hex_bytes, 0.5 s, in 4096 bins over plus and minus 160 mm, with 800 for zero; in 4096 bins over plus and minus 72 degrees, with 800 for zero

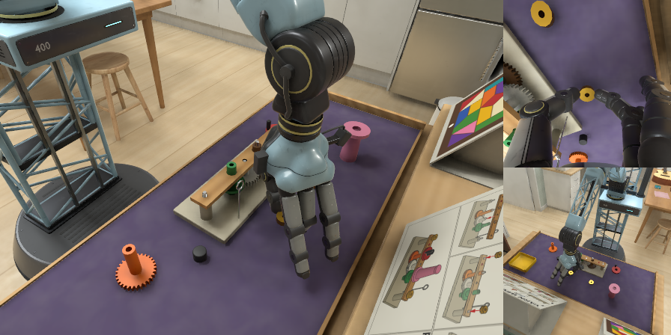R 75 429 376, 0 100 0, 44 0 -90, 23, tips 0 -24 175, 30 97 176, 0 22 177, -30 105 172. Camera 1277, 3 65 76, 100 -4 0

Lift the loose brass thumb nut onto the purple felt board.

7FC807880800800805D588007768288008008008008D58468007DF818
